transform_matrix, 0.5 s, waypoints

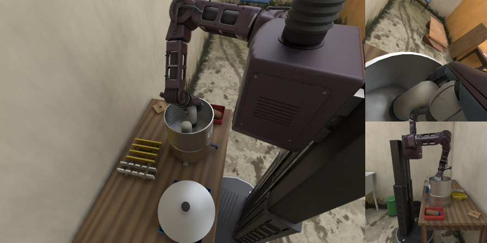R 344 -123 226, 0 0 -100, -19 -98 0, 41, tips 14 14 105, 18 67 106, 4 67 106, -10 61 102, -23 62 91. Base. Camera 70 342 810, 37 -52 -77, -87 -49 -8
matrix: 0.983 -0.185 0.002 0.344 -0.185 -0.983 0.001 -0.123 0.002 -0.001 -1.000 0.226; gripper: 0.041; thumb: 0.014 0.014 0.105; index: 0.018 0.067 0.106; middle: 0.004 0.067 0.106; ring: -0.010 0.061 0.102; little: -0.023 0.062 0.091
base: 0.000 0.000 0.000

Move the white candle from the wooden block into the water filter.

matrix: 0.561 -0.828 0.001 0.344 -0.828 -0.561 -0.002 -0.124 0.003 0.000 -1.000 0.225; gripper: 0.026; thumb: 0.015 0.037 0.100; index: 0.017 0.055 0.104; middle: 0.004 0.057 0.104
